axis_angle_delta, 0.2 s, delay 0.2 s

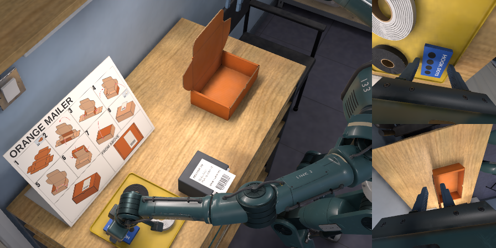R 621 -190 227, -7 26 -96, -100 0 7, 30. L 550 614 21, 29 1 -96, -4 100 0, 68. Base. Camera 160 909 1143, 30 -51 -81, -86 -51 0

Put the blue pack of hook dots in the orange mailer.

right position: 0.0 0.0 0.0
left position: 0.0 0.0 0.0; rotation: 0.79 -0.55 0.26 0.1; gripper: 6.5
base: 0.0 0.0 0.0
